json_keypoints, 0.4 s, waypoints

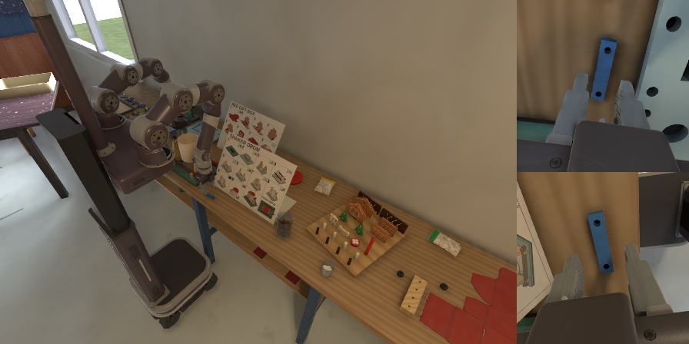R 264 -185 54, -1 0 -100, -100 -7 1, 42. L 468 306 54, -1 0 -100, 100 -3 -1, 29. Base. Camera -279 -1008 993, 56 50 -65, 67 -75 0
{"right": {"points": [265.2, -185.4, 174.4, 294.9, -183.3, 54.1, 233.2, -187.4, 54.7]}, "left": {"points": [469.0, 306.4, 173.9, 492.3, 305.3, 53.7, 443.7, 306.8, 54.1]}, "base": [0.0, 0.0, 0.000]}

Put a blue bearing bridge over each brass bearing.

{"right": {"points": [264.4, -185.5, 134.8, 294.4, -183.3, 14.6, 232.8, -187.4, 15.0]}, "left": {"points": [468.0, 305.8, 134.7, 492.1, 305.7, 14.7, 443.5, 307.0, 14.8]}, "base": [0.0, 0.2, 0.000]}
